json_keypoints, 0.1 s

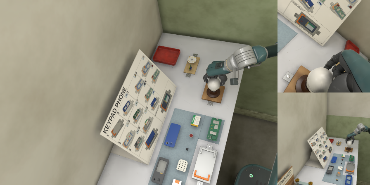R 429 -259 96, 0 1 -100, 99 11 0, 29, tips 15 18 124, 15 79 124, 6 45 63, -10 41 57, -22 41 52. Base. Camera 249 381 1148, 39 -38 -84, -87 -45 -20
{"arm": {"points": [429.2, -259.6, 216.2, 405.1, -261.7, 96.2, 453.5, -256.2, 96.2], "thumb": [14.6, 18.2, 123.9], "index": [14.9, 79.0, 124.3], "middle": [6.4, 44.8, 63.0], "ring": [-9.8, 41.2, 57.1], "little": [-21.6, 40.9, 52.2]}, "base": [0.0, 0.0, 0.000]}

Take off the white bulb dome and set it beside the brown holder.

{"arm": {"points": [430.7, -258.3, 222.4, 414.5, -259.4, 102.3, 447.8, -255.5, 102.5], "thumb": [20.5, 65.9, 103.1], "index": [22.9, 25.7, 100.0], "middle": [6.4, 44.8, 62.8], "ring": [-9.9, 41.3, 56.7], "little": [-21.6, 41.8, 50.4]}, "base": [-0.1, 0.2, 0.000]}
